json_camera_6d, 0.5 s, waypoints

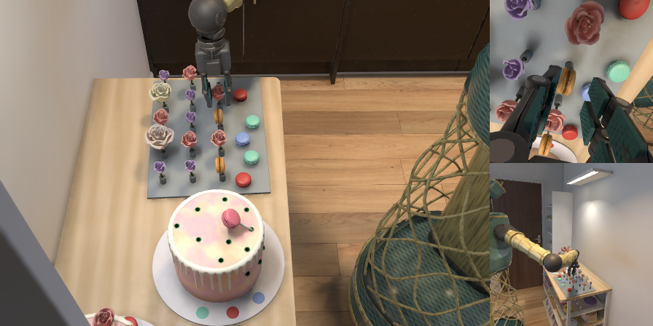R -68 -173 1423, 7 73 68, 100 -8 -2, 34. Camera 1169, 0 -60 -80
{"arm": {"position": [-0.068, -0.173, 1.423], "rotation": [-0.046, -0.681, 0.730, 0.996, -0.084, -0.016], "gripper": 0.034}}

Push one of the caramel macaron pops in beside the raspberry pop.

{"arm": {"position": [-0.067, -0.132, 1.459], "rotation": [-0.049, -0.687, 0.725, 0.997, -0.072, -0.001], "gripper": 0.034}}
